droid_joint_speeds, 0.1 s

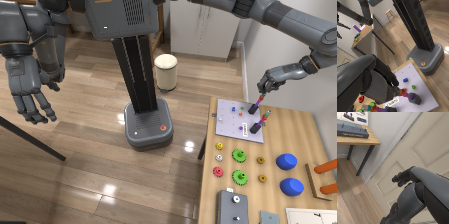R joints 14 28 -3 144 25 -115 30, 458 -244 278, 0 0 -100, 100 0 0, 96, tips 17 -13 122, 29 106 123, 6 107 125, -18 107 121. L joints 32 73 -20 67 110 -110 -110, 474 514 167, 1 -1 -100, 35 94 -1, 1, tips 18 -40 123, 24 -55 123, 6 -60 123, -13 -41 61. Torso joints 683. Base. Camera 826 41 639, -57 11 -81, 21 98 -2

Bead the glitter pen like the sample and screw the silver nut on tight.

[0.00, 0.00, 0.00, 0.00, 0.00, 0.00, 0.00, 0.00, 0.000, 0.000, 0.000, 0.000, 0.000, 0.000, 0.000, 0.000, 0.000, 0.000, 0.000, 0.000, 0.00, 0.00, 0.00, 0.00, 0.00, 0.00, 0.00, 0.94, -0.005, 0.013, -0.001, 0.000, 0.000, 0.000, 0.000, -0.014, -0.001, 0.000, 0.000, 0.000, 0.000, 0.000, 0.000, 0.00]
